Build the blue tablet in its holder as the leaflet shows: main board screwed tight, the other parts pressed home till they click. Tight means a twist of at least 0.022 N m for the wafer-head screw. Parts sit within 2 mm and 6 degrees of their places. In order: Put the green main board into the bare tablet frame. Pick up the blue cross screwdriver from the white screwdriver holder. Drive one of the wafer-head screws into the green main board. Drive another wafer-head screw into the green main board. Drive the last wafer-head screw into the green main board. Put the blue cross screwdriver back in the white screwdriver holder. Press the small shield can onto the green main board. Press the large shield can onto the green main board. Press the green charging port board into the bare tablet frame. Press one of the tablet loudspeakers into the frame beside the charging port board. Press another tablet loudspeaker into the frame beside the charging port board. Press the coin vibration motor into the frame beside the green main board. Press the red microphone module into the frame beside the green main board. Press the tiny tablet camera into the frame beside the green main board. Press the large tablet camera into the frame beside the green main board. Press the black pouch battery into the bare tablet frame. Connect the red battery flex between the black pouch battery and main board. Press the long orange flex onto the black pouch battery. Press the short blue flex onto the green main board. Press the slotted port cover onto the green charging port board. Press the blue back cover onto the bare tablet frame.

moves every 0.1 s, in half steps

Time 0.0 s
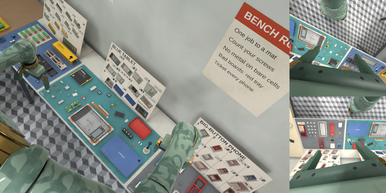C557 R556715315500600500413500549110e513644259 L409738406499600500413500549110e358681356

hold
B502501496
B507502485
B514503471
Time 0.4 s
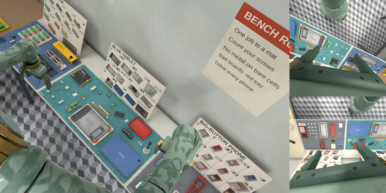C557 R557715312500600500414500552110e513644258 L412738407499600500414500551110e359681358

R501500503 B520505459
B524506451
L501500503 B526506448
B525505450
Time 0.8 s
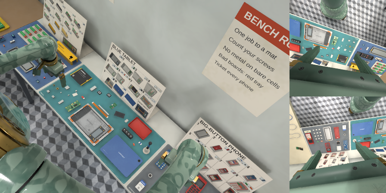C557 R560715300500600500422500563110e508644252 L430738414499600500422500563110e369681371

B520504458
B514503470
B507502485
hold
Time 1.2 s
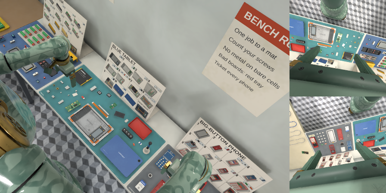C557 R561715292500600500427500569110e505644248 L440738415499600500427499569110e377681379

hold
hold
hold
hold
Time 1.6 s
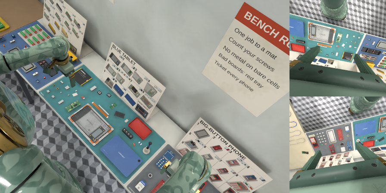C557 R560715292500600500427500569110e505644248 L439738415499600500427500568110e377681379

R500502500 L500502500
R498512499e505504498 L498512499e500514500
R498528499e509514495 L498528499e500530500
R500544500e508526497 L498544499e500542500
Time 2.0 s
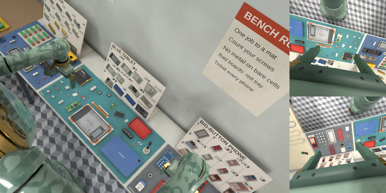C557 R560719292500600500427500569110e506646248 L439743415499600500427500568110e377684379

R500554500e506534501 L500554500e499542502
R500548500e504532500 L500550500e499542502
R500540500e505532498 L500542500e499542502
R498538499e505532498 L500538500e500542500
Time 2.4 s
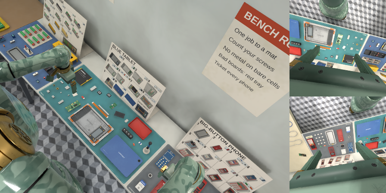C557 R560729292500600500427500569110e507653248 L439753415499600500427499568110e377693379

R498540499e505532498 L500540500e500542500
R500534500e506530496 L500534500e501542498
R500522500e507520494 L500522500e502536496
Re504506495
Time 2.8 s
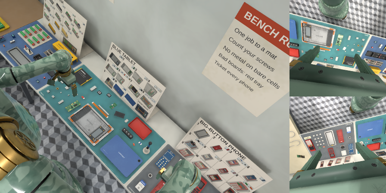C557 R560736292500600500427500569110e508658247 L439759415499600500427500568110e377701379

hold
hold
hold
hold
hold
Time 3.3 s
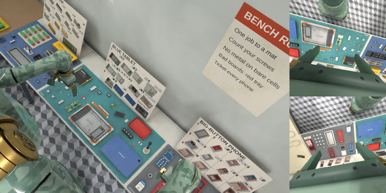C557 R560735292500600500427500569110e508658247 L439759415499600500427500568110e377702379

R500498500e501502498 Le502508496
Re502506494 L497498501e503520493
Re504512491 L498498499e506530492
Re504514491 Le508532491
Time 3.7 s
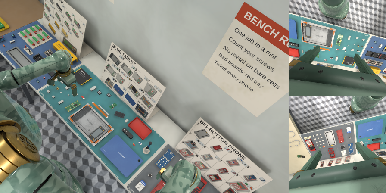C557 R560735292500600500427500569110e509660246 L439759415499600500427500568110e378705378

R500500500e503512493 L500500500e508528491
Re502510494 L500502500e508522492
Le504512495
hold
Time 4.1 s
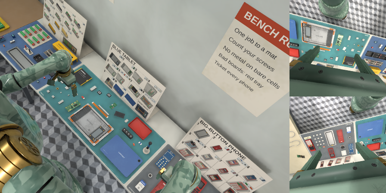C557 R560735292500600500427500569110e509662244 L439759415499600500427500568110e379710376

hold
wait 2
L500498500
Re502504496 Le503508497
hold
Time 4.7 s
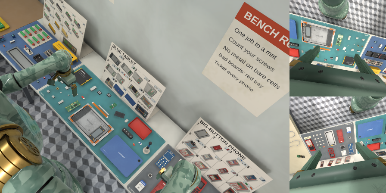C557 R560736292500600500427500569110e509662244 L439759415499600500427500568110e380710376

Re502504496 Le503512497
L500500500
hold
hold
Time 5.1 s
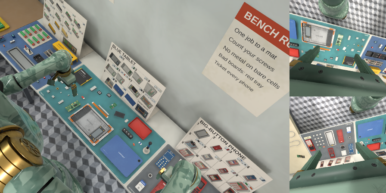C557 R561736292500600500427500569110e510662244 L439759415499600500427500568110e380712376

hold
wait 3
Re501504498 Le504506495
hold
hold
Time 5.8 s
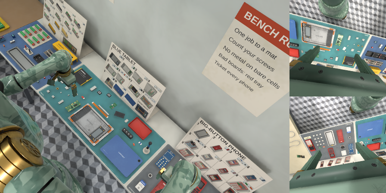C557 R560736292500600500427500569110e510663244 L439759415499600500427500569110e380713375

hold
hold
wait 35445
L500498500
L508494501501502498500
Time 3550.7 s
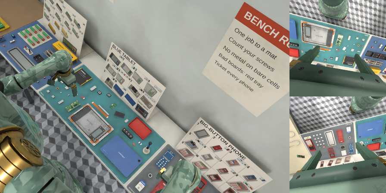C557 R560736292500600500427500569110e510663244 L439759415499600500427500569110e380713375

L522486505505504493500e502504516
L542474509507506488500e499502532
L556464511509510484500e499494548
L569454507512514481500e500484561
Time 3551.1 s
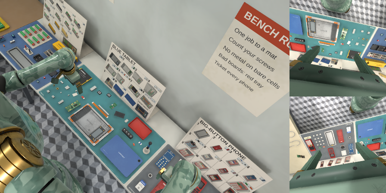C557 R561735292500600500427500569110e510663243 L449753417508600505431502573110e381712381

L574454501511516479500e497480573
L570456495509518478500e495474583
L556464487508520482500e492466590
L536478481505520489500e488458595
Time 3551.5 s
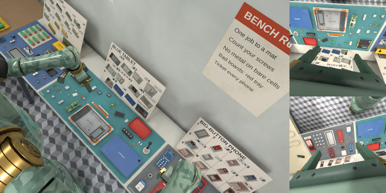C557 R561736292500600500427500569110e510663243 L462745416521597511440504580110e380707398

L512496481500518496500e485450598
L487512490497512501500e478442597
L461526501495506507500e472436592
L438536513490500513500e467432584
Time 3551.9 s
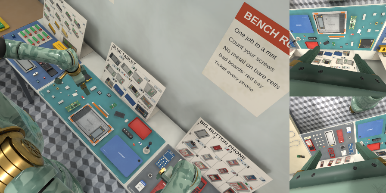C557 R561736292500600500427500569110e510663243 L459748415521597509448504585110e377695417

L418542524489492517500e464432574
L408540533490486519500e462432564
L404536537490480519500e461436555
L406530538490478518500e464442543
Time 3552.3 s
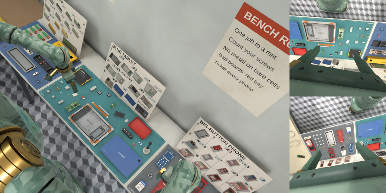C557 R560736292500600500427500569110e510663243 L441756421508600503438502578110e369682431

L414524533491478516500e466452533
L429516529495480513500e473462523
R498500499 L448510521496484509500e480474516
L469504513497492507500e489482511
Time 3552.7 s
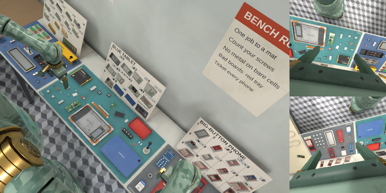C557 R560736292500600500427500569110e510663243 L428759426501600500429500570110e363674436

L485502505498496504500
hold
hold
hold
R497500501
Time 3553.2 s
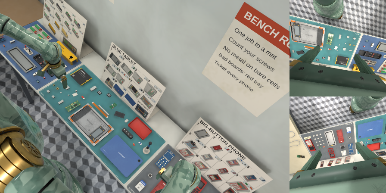C557 R560736292500600500427500569110e510663243 L427759427499600500428500569110e362673437

R492506509
R480520526501502503500
R467534547502506505500e506518522
R452544567501506507500e508522532
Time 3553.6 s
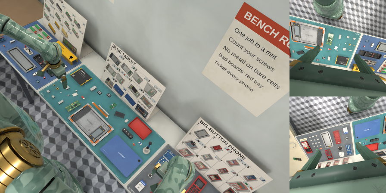C557 R556740297498600501429498570110e510666246 L427759427499600500428500569110e362673437

R437550586501506507500e510528543
R421552604502506505500e510532552
R410550614500504504500e513530562
R403544617e515526572
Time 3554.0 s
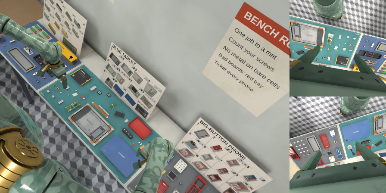C557 R541751318494600501431495573110e512672257 L427759427499600500428500569110e362673437

R399536616e516518576
R397526609e515510578
R403518596501496498500e513504577
R413512578500494496500e512496575
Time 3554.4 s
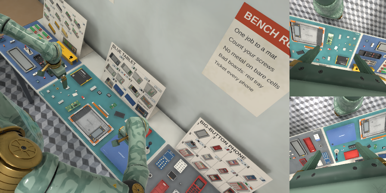C557 R518757343495600501430496572110e515675273 L427759427499600500428500569110e362673437

R425508559501496494500e511490567
R440506544501496494500e508488558
R454502531501496494500e505490545
R471500518500498496500e504490532
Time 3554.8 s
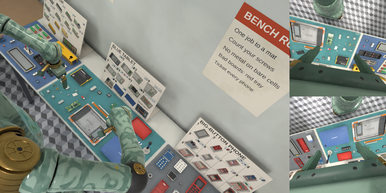C557 R506758352500600500428500570110e517673286 L427759427499600500428500569110e362673437

R483500508e503492519
R494500504
hold
hold
hold
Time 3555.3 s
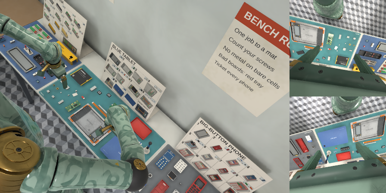C557 R505758352500600500428500570110e518672288 L427759427499600500428500569110e362673437

hold
L500498500
hold
R499498497e503504499 Le497504503
Re503508497 Le496508505
Re505510498 L498498499e496508505
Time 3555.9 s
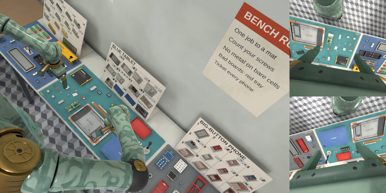C557 R505758352500600500428500570110e518672288 L426759427499600500428500569110e362674437

Re504508500 Le496506505
R500498500e505510498 Le498508506
Re505512498 Le498510506
Re505512498 Le495512507
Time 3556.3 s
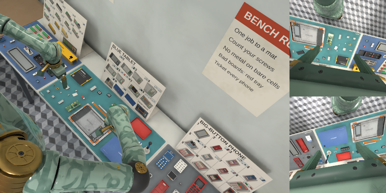C557 R505758352500600500428500570110e519674287 L426759427499600500428500569110e361675438

Re507514499 Le495514507
Re508516497 Le495516507
Re508516497 Le497516507
Re508516497 Le496516509
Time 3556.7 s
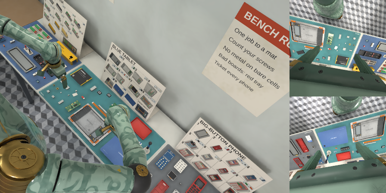C557 R505758352500600500428500570110e521677286 L427759427500600500428500569110e360679440

Re508518497 Le496518509
Re508520497 Le496518509
Re508520497 Le496518509
Re508520497 Le496520509
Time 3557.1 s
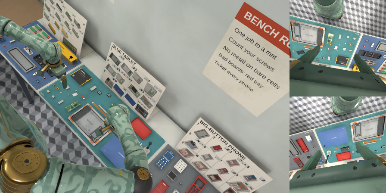C557 R505758352500600500428500570110e522681285 L426759427500600500428500569110e359682442

Re507522499 Le496522509
Re507522499 Le496522509
Re507522499 Le496520509
Re507520499 Le499520508
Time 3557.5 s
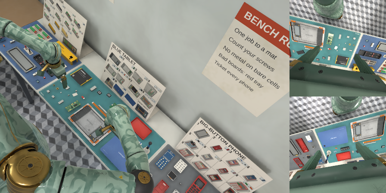C557 R505758352500600500428500570110e524686284 L427759427500600500428500569110e358687443

R498498499e507520499 Le499520508
Re508520501 Le499520508
Re508522501 Le499520508
Re508522501 Le499520508
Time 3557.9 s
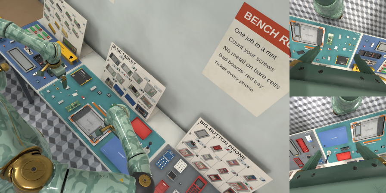C557 R505758352500600500428500570110e526690284 L427759427500600500428500569110e358691445

Re508522501 Le499520508
Re508522501 Le501520509
Re508522501 L498500499e501522509
Re508522501 Le501522509
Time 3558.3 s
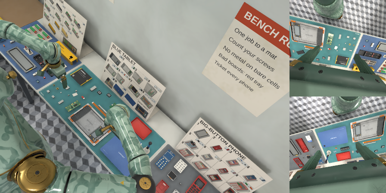C557 R505758352500600500428500570110e527695283 L427759427500600500428500569110e358696447

Re507522503 Le501522507
Re507522503 Le501520507
Re507520503 Le503520508
R498500499e507522503 L500500500e503520508
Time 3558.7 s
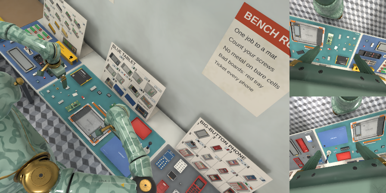C557 R505758352500600500428500570110e529699284 L426759427500600500428500569110e358700449

Re507520503 Le503520508
R500500500e507520505 Le503520508
Re507522505 Le503520508
Re507522505 Le503520508
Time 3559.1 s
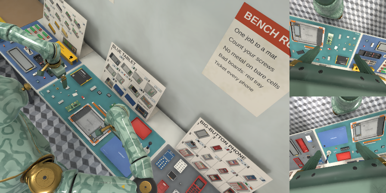C557 R505758352500600500428500570110e530704284 L427759427500600500428500569110e358704450

Re507520505 Le506520507
Re507518505 Le504518506
R498500499500498500500e505516504 L500502500e504516506
Re505516504 Le505514504
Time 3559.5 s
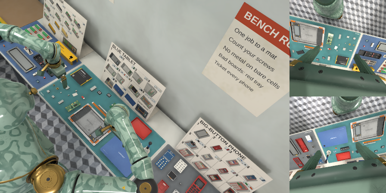C557 R505758352500600500428500569110e532708285 L427759427500600500428500569110e359708452

Re505514504 Le505514504
R500502500e504512506 Le503512503
Re505512504 Le503512503
hold
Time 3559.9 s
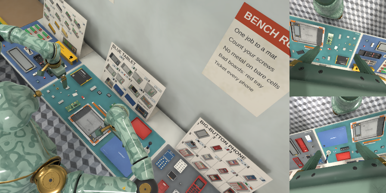C557 R505758352500600500428500569110e533710285 L427759427500600500428500569110e359711452

Re503510503 L498502499e504508502
Le504508502
Re503510503 Le504510502
hold
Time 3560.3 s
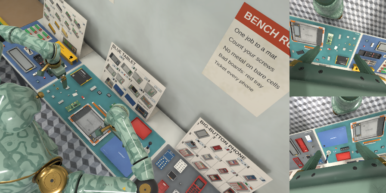C557 R505758352500600500428500569110e533712286 L427759427500600500428500569110e360712453

Re501504503 Le502504501
hold
hold
hold
hold
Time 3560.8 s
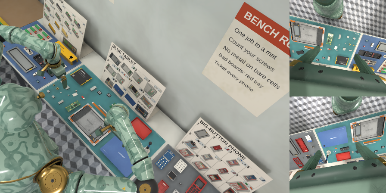C557 R505758352500600500428500569110e533713286 L427759427500600500428500569110e360712453

R515516491500498500500 L513516495500500500460
R530538485500496500500 L528534490500502500460
R536570483500492500500 L529566488500504500460
R530594485500490500500 L522590490500504500478
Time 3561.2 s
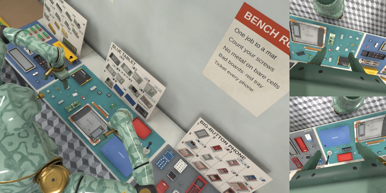C557 R510766350500600500426500567110e533718282 L431766425499600499429500570062e365716454

R525606487500488500500 L514604493500504500500
R525608487501486498500 L514606493501504498500
R528608486501486498500 L517606492501504498500
R529600484500488500500 L517606492501504498500e518576494
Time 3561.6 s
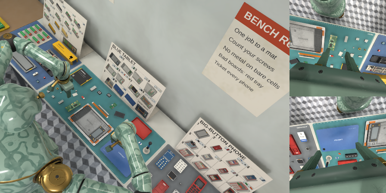C557 R515789347500600500420500560110e533730277 L434788424499600499431500572048e369730454

R530572485500490500500 L518604494501504498500e517576492
R528542486 L518598493501504498500e518568488
R517516492 L522572490501504498500
R506506496 L520544489
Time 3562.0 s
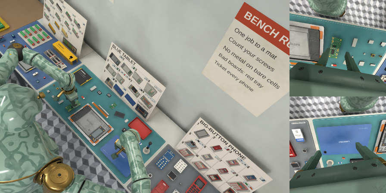C557 R521800345500600500417500556110e531735274 L439808422499600500433499574048e374743452

L513520495
hold
R498498499
hold
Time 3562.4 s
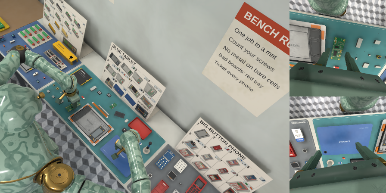C557 R521800345500600500417500556110e531735273 L440811422499600500433500574048e376745452

hold
hold
hold
L501512498
L503524499
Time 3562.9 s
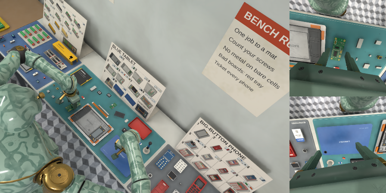C557 R521800345500600500417500556110e531735273 L440812422499600500433500574048e376746451

R500500500500498500500 L503528499
L501524498
hold
L498504499
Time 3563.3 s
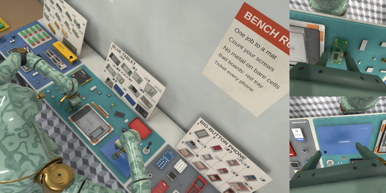C557 R521800345500600500417500555110e531735273 L441816422499600500433500574048e376749451

hold
hold
hold
L500498500501500498484
hold
